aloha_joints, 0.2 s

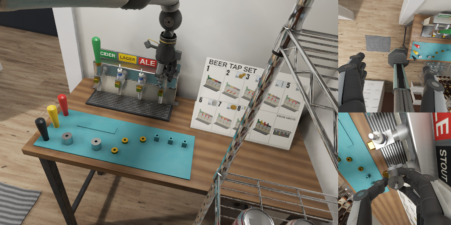R joints 81 33 -102 32 -75 10 107, 645 -455 179, -1 0 -100, 96 -28 -1, 29, tips 0 -21 145, 23 15 145, 0 26 147, -23 14 145. L joints 143 19 -128 94 -71 48 -115, 536 145 543, 0 0 -100, 0 -100 0, 126, tips 0 76 145, 23 -74 147, 0 -74 147, -23 -74 147. Torso joints 901. Base. Camera -111 -552 671, 75 5 -66, 17 -98 12
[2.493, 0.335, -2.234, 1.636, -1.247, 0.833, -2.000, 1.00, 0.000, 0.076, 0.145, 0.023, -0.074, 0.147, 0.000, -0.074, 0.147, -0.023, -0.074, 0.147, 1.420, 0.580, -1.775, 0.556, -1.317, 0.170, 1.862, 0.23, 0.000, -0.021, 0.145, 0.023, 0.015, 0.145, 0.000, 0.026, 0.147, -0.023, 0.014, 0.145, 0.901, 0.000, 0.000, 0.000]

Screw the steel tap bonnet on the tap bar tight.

[2.493, 0.334, -2.234, 1.635, -1.247, 0.833, -1.999, 1.00, 0.000, 0.076, 0.145, 0.023, -0.074, 0.147, 0.000, -0.074, 0.147, -0.023, -0.074, 0.147, 1.410, 0.578, -1.739, 0.547, -1.326, 0.140, 2.293, 0.11, 0.000, -0.013, 0.142, 0.023, 0.016, 0.145, 0.000, 0.013, 0.144, -0.023, 0.014, 0.145, 0.902, 0.000, 0.000, 0.000]
